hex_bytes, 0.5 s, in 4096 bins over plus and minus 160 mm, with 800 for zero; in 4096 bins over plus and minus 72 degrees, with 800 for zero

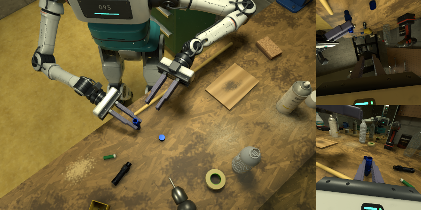R -138 878 342, 80 29 -52, -54 0 -84, 21. L -60 732 360, -56 9 -82, 82 -3 -57, 32. Camera 934, -6 90 43, 100 6 0

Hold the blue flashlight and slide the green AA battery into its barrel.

800800800800800800FFF8387D58D58278BE864BFF
